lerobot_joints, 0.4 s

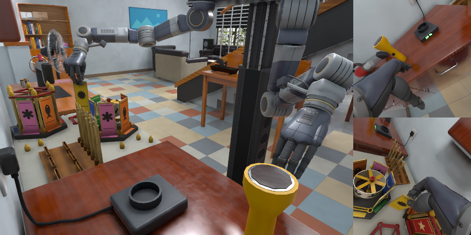R joints 62 76 -73 41 108 -76 -74, 564 -473 968, 6 6 -100, 69 72 8, 0, tips 14 39 124, 24 53 126, 6 54 125, -10 42 56, -22 42 51. L joints 28 1 22 117 27 -93 -43, 350 378 894, 0 0 -100, -100 0 0, 96, tips 15 12 123, 21 -106 124, 4 -106 125, -13 -107 122, -28 -104 102. Torso joints 621. Base. Camera 829 547 1181, -59 -72 -37, -78 63 1
{"right_j1.pos": 62.1, "right_j2.pos": 75.6, "right_j3.pos": -73.2, "right_j4.pos": 41.0, "right_j5.pos": 107.8, "right_j6.pos": -75.9, "right_j7.pos": -74.4, "right_grip.pos": 0, "right_thumb_x.pos": 14.5, "right_thumb_y.pos": 39.2, "right_thumb_z.pos": 124.4, "right_index_x.pos": 23.8, "right_index_y.pos": 52.9, "right_index_z.pos": 125.8, "right_middle_x.pos": 5.8, "right_middle_y.pos": 53.8, "right_middle_z.pos": 125.1, "right_ring_x.pos": -10.1, "right_ring_y.pos": 42.5, "right_ring_z.pos": 56.0, "right_little_x.pos": -22.0, "right_little_y.pos": 41.9, "right_little_z.pos": 50.9, "left_j1.pos": 28.2, "left_j2.pos": 1.4, "left_j3.pos": 22.0, "left_j4.pos": 117.2, "left_j5.pos": 27.1, "left_j6.pos": -92.6, "left_j7.pos": -42.7, "left_grip.pos": 100, "left_thumb_x.pos": 15.1, "left_thumb_y.pos": 12.0, "left_thumb_z.pos": 123.1, "left_index_x.pos": 21.1, "left_index_y.pos": -105.7, "left_index_z.pos": 124.2, "left_middle_x.pos": 4.0, "left_middle_y.pos": -106.2, "left_middle_z.pos": 125.3, "left_ring_x.pos": -12.5, "left_ring_y.pos": -106.9, "left_ring_z.pos": 121.5, "left_little_x.pos": -28.1, "left_little_y.pos": -104.4, "left_little_z.pos": 102.2, "t1.pos": 620.6, "forward.pos": 0.0, "left.pos": 0.0, "turn_left.pos": 0.0}

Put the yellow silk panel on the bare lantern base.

{"right_j1.pos": 74.6, "right_j2.pos": 70.9, "right_j3.pos": -76.7, "right_j4.pos": 54.4, "right_j5.pos": 108.3, "right_j6.pos": -81.7, "right_j7.pos": -82.2, "right_grip.pos": 0, "right_thumb_x.pos": 16.7, "right_thumb_y.pos": 53.5, "right_thumb_z.pos": 119.4, "right_index_x.pos": 21.6, "right_index_y.pos": 44.1, "right_index_z.pos": 122.3, "right_middle_x.pos": 5.5, "right_middle_y.pos": 48.1, "right_middle_z.pos": 122.6, "right_ring_x.pos": -10.6, "right_ring_y.pos": 41.9, "right_ring_z.pos": 56.4, "right_little_x.pos": -21.6, "right_little_y.pos": 42.0, "right_little_z.pos": 51.1, "left_j1.pos": 28.2, "left_j2.pos": 1.4, "left_j3.pos": 22.0, "left_j4.pos": 117.1, "left_j5.pos": 27.0, "left_j6.pos": -92.4, "left_j7.pos": -42.7, "left_grip.pos": 100, "left_thumb_x.pos": 15.1, "left_thumb_y.pos": 12.0, "left_thumb_z.pos": 123.1, "left_index_x.pos": 21.1, "left_index_y.pos": -105.7, "left_index_z.pos": 124.2, "left_middle_x.pos": 4.0, "left_middle_y.pos": -106.2, "left_middle_z.pos": 125.3, "left_ring_x.pos": -12.5, "left_ring_y.pos": -106.9, "left_ring_z.pos": 121.5, "left_little_x.pos": -28.1, "left_little_y.pos": -104.4, "left_little_z.pos": 102.2, "t1.pos": 621.1, "forward.pos": 0.0, "left.pos": -0.2, "turn_left.pos": 0.0}
